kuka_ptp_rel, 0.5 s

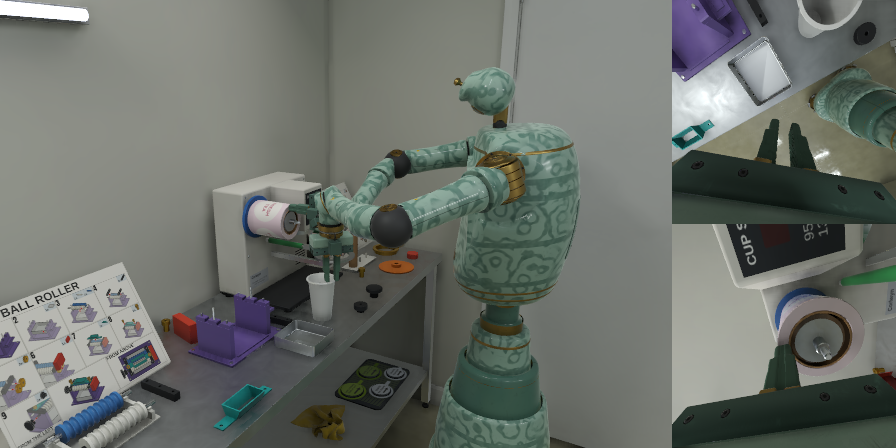R joints 89 -8 -115 67 40 -110 60, 648 23 1107, 97 -26 1, 1 0 -100, 0. L joints 77 46 -80 101 112 -108 30, 470 233 975, 0 0 -100, -85 -52 0, 16. Torso joints 384. Base. Camera 120 1532 1520, 24 -93 -28, -97 -25 -1

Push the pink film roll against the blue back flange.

R: PTP_REL {A1 -1.50, A2 1.06, A3 2.80, A4 6.32, A5 1.75, A6 -8.85, A7 2.79}
L: PTP_REL {A1 -0.09, A2 0.30, A3 0.01, A4 0.50, A5 -0.13, A6 0.11, A7 0.14}
